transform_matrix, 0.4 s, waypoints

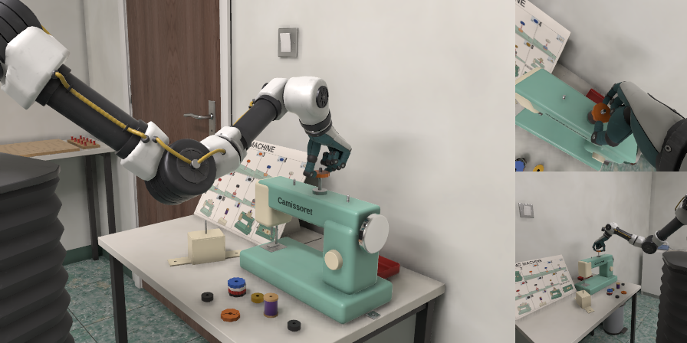R 579 -451 273, 2 14 -99, 96 -27 -2, 22, tips 15 21 107, 17 72 108, 6 45 62, -10 43 56, -22 42 51. Base. Camera -429 -879 559, 84 49 -24, 51 -86 1
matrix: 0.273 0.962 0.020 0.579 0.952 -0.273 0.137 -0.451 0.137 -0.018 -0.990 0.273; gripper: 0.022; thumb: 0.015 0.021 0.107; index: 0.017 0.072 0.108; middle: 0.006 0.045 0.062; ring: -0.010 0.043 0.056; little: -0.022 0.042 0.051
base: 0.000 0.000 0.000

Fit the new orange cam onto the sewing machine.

matrix: 0.273 0.962 0.020 0.579 0.952 -0.273 0.137 -0.451 0.137 -0.019 -0.990 0.245; gripper: 0.007; thumb: 0.016 0.029 0.104; index: 0.018 0.064 0.105; ring: -0.011 0.044 0.055; little: -0.021 0.041 0.051
